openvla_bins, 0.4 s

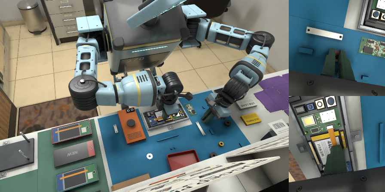R 92 90 891, -4 64 77, 32 74 -60, 0. L 277 108 907, -37 67 64, -31 -74 60, 9. Base. Camera 770, 4 -64 -77

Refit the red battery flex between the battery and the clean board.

126 123 121 128 128 128 1 128 122 121 128 128 128 19 128 128 128
